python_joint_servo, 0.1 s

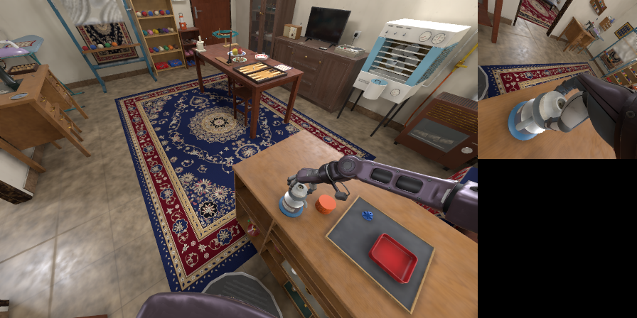R joints 87 41 -114 89 122 -37 -57, 493 -92 145, 0 0 -100, 12 99 0, 50, tips 10 9 104, 21 71 108, 6 72 105, -8 36 47, -18 35 42. Torso joints 731. Base. Camera 123 22 670, 63 22 -75, 33 -95 0
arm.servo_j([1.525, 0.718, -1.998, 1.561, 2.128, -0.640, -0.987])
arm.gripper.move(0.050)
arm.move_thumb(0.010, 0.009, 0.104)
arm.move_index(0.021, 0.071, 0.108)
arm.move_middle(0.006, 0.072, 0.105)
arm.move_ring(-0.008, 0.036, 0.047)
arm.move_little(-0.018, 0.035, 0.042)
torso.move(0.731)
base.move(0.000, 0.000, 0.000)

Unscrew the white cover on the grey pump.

arm.servo_j([1.525, 0.717, -1.991, 1.559, 2.133, -0.647, -0.987])
arm.move_thumb(0.008, 0.007, 0.104)
arm.move_index(0.022, 0.073, 0.108)
arm.move_middle(0.008, 0.074, 0.105)
